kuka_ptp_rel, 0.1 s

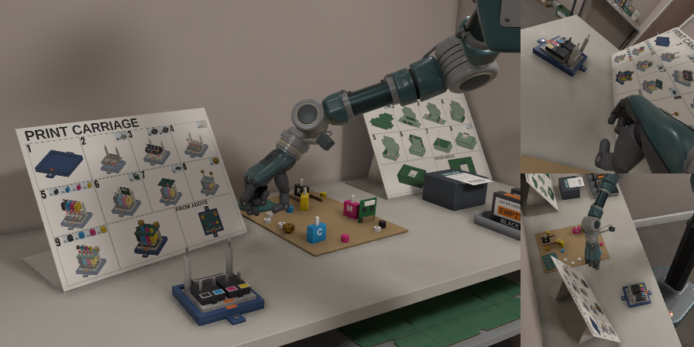R joints 24 54 -48 81 87 -39 -47, 504 -266 67, 1 0 -100, 66 75 1, 16, tips 16 25 106, 17 67 107, 6 44 74, -10 40 66, -21 39 60. Torso joints 912. Base. Camera 53 692 445, 42 -87 -26, -90 -44 1

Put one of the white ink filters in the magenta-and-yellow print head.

PTP_REL {A1 0.62, A2 0.24, A3 -0.31, A4 -3.76, A5 5.01, A6 -0.37, A7 -5.35}
GRIP(15.1)
SET_torso({t1 -1.7})
